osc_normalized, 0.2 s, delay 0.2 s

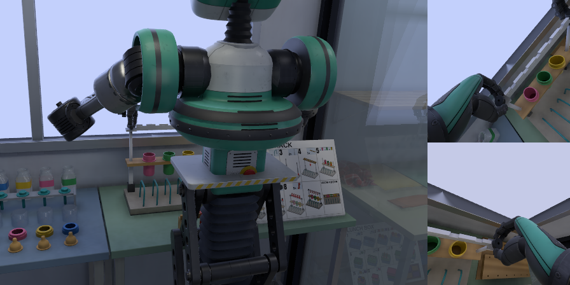R 570 -125 291, 0 -1 -100, 95 -32 1, 19, tips 10 30 123, 24 63 124, 6 66 125, -10 43 56, -22 42 51. L 569 173 289, 0 -1 -100, -95 33 -1, 20, tips 19 -30 124, 23 -65 125, 7 -65 125, -10 -43 56, -22 -42 50. Base. Camera -944 391 724, 89 -33 -31, -32 -94 6

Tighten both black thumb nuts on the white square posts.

[0.003, 0.003, -0.002, -0.001, -0.002, 0.194, 0.50, 0.001, -0.007, 0.002, 0.001, 0.007, 0.001, -0.002, 0.008, 0.001, 0.000, 0.000, 0.000, 0.000, 0.000, 0.000, 0.002, -0.002, -0.005, -0.001, -0.001, 0.200, 0.46, 0.002, 0.018, 0.002, 0.000, -0.017, 0.000, 0.000, -0.017, 0.002, 0.000, 0.000, 0.000, 0.000, 0.000, 0.000, 0.000, 0.000, 0.000]
